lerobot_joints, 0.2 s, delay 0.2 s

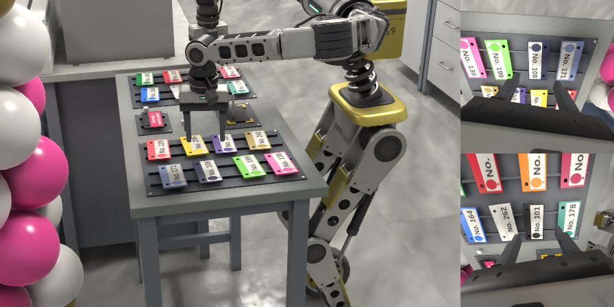R joints 102 54 -103 120 -85 84 -34, 374 -199 95, -1 0 -100, -99 -16 0, 68. L joints 111 55 -118 93 -78 79 -66, 471 312 97, 0 0 -100, 98 -18 0, 68. Torso joints 398. Base. Camera 678 1692 765, -17 -87 -46, -98 20 -1
{"right_j1.pos": 101.7, "right_j2.pos": 54.0, "right_j3.pos": -102.6, "right_j4.pos": 120.3, "right_j5.pos": -85.2, "right_j6.pos": 83.8, "right_j7.pos": -34.2, "right_grip.pos": 62, "left_j1.pos": 111.3, "left_j2.pos": 55.0, "left_j3.pos": -118.1, "left_j4.pos": 93.3, "left_j5.pos": -78.1, "left_j6.pos": 79.2, "left_j7.pos": -66.3, "left_grip.pos": 61, "t1.pos": 398.3, "forward.pos": 0.0, "left.pos": 0.0, "turn_left.pos": 0.0}

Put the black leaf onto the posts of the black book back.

{"right_j1.pos": 97.8, "right_j2.pos": 54.6, "right_j3.pos": -105.4, "right_j4.pos": 118.4, "right_j5.pos": -90.1, "right_j6.pos": 79.7, "right_j7.pos": -23.9, "right_grip.pos": 62, "left_j1.pos": 107.0, "left_j2.pos": 56.2, "left_j3.pos": -119.8, "left_j4.pos": 92.0, "left_j5.pos": -80.6, "left_j6.pos": 74.3, "left_j7.pos": -56.9, "left_grip.pos": 62, "t1.pos": 399.4, "forward.pos": 0.0, "left.pos": 0.0, "turn_left.pos": 0.0}
